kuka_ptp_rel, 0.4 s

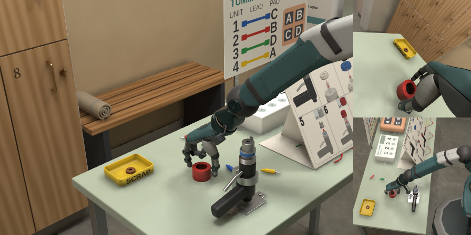R joints -16 29 104 11 0, 630 176 29, 0 0 -100, 96 27 0, 42, tips 15 8 124, 15 85 126, 7 44 74. Torso joints 488. Camera -244 815 704, 75 -49 -44, -57 -82 -5

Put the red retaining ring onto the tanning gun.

GRIP(33.5)
SET_thumb({thumb_x -0.1, thumb_y 5.9, thumb_z 0.0})
SET_index({index_x -0.1, index_y -3.6, index_z 0.0})
